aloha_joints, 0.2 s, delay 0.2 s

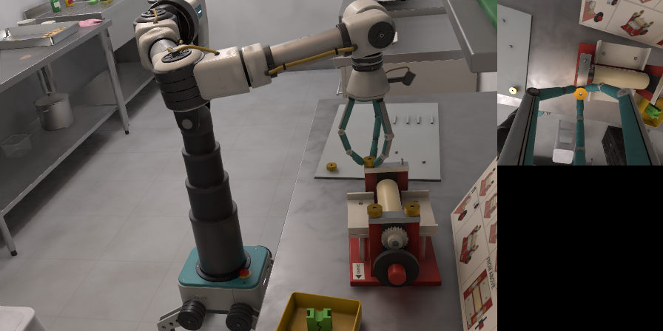R joints 90 66 -81 83 -92 98 -56, 543 -412 171, 0 -1 -100, -30 -95 1, 21, tips 0 -15 198, 15 8 199, -16 9 199. Torso joints 390. Base. Camera 590 -1459 727, -26 85 -46, 97 22 -13
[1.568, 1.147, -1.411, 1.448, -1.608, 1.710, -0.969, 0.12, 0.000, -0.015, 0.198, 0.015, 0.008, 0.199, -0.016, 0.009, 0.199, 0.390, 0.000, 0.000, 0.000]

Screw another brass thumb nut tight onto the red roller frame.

[1.571, 1.146, -1.419, 1.445, -1.606, 1.706, 0.030, 0.03, 0.000, 0.000, 0.193, -0.007, 0.000, 0.191, 0.005, -0.004, 0.190, 0.391, 0.000, 0.000, 0.000]
